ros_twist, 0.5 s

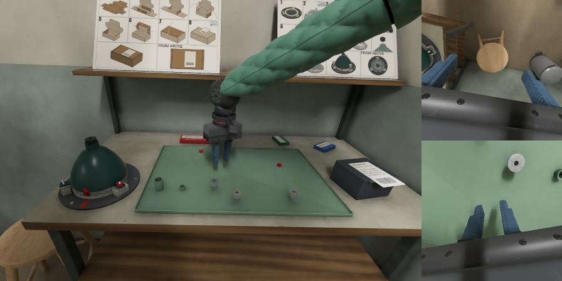R 792 -263 72, -1 0 -100, -45 89 1, 28. L 571 438 296, 0 0 -100, 0 100 0, 110. Base. Camera 256 -224 401, 90 -1 -44, 1 -100 3

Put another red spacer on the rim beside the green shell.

right_twist: {linear: {x: 0.086, y: -0.260, z: -0.014}, angular: {x: -0.01, y: -0.01, z: -0.54}}
right_gripper: {position: 0.028}
left_twist: {linear: {x: 0.000, y: 0.000, z: 0.000}, angular: {x: 0.00, y: 0.00, z: 0.00}}
left_gripper: {position: 0.110}
cmd_vel: {linear: {x: 0.000, y: 0.000}, angular: {z: 0.000}}
